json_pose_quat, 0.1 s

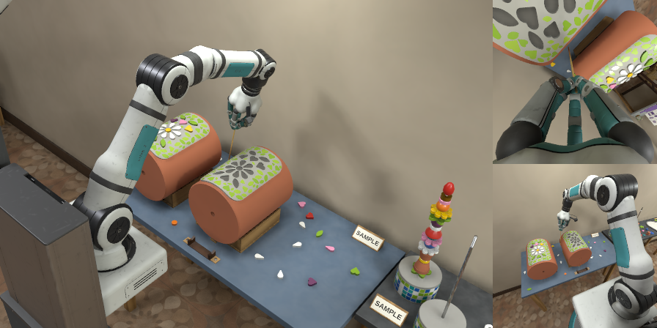R 673 112 319, -2 32 -95, 16 94 31, 0, tips 0 -7 147, 7 -3 150, 5 6 150, -4 5 150, -6 -3 147. Base. Camera -465 -842 1298, 62 49 -61, 65 -76 4
{"arm": {"position": [0.673, 0.112, 0.319], "rotation": [0.021, -0.076, -0.984, -0.160], "gripper": 0.000, "thumb": [0.000, -0.007, 0.147], "index": [0.007, -0.003, 0.150], "middle": [0.005, 0.006, 0.150], "ring": [-0.004, 0.005, 0.150], "little": [-0.006, -0.003, 0.147]}, "base": [0.000, 0.000, 0.000]}

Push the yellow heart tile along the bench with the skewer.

{"arm": {"position": [0.722, 0.132, 0.305], "rotation": [-0.032, 0.002, -0.994, -0.106], "gripper": 0.009, "thumb": [-0.001, 0.005, 0.140], "index": [-0.011, 0.004, 0.139], "middle": [-0.007, -0.009, 0.138], "ring": [0.010, -0.013, 0.137], "little": [0.009, 0.003, 0.136]}}
